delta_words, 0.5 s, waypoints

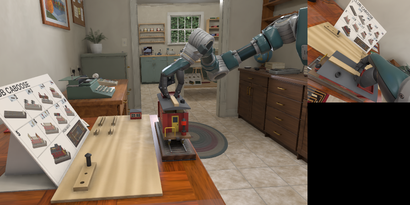R 62 174 850, -3 100 3, -100 -3 -5, 11, tips 15 33 124, 24 59 126, 7 59 125, -10 43 56, -22 42 51. Base. Camera 358, -1 23 97, 100 3 0

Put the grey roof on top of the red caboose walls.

R left 1 down 8 away 2 cw 1 close 11t503519493i498489496m499492496r500500500l501500500 B500500500
